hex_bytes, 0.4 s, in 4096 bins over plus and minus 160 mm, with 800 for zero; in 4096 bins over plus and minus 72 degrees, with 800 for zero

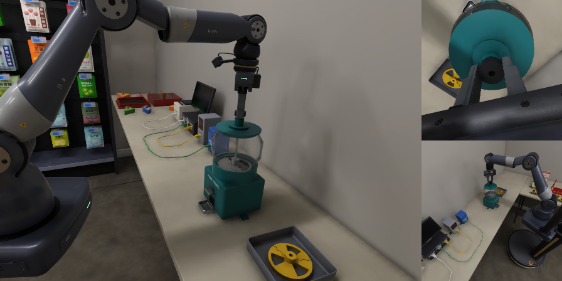R 98 194 693, -1 100 1, 13 0 99, 31. Camera 518, 2 39 92, 100 -5 0

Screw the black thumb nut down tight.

8047FA8067FE805D47C4F
